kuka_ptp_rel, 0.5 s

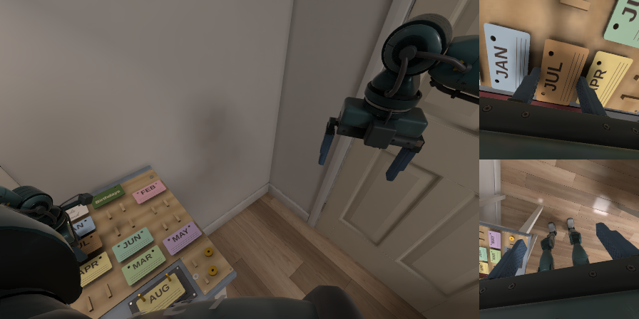R joints 97 25 -86 93 -84 97 -111, 464 -74 335, 0 0 -100, 0 -100 0, 110. L joints 15 97 -72 100 -92 33 -24, 219 543 32, 1 0 -100, -49 -87 0, 57. Torso joints 501. Base. Head 20 43. Camera 107 29 629, 69 25 -68, 34 -94 0

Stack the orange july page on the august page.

R: PTP_REL {A1 -0.01, A2 -0.09, A3 -0.02, A4 -0.11, A5 -0.01, A6 0.00, A7 -0.03}
L: PTP_REL {A1 4.11, A2 1.93, A3 -1.33, A4 21.30, A5 -23.29, A6 7.36, A7 30.16}
L: GRIP(48.9)
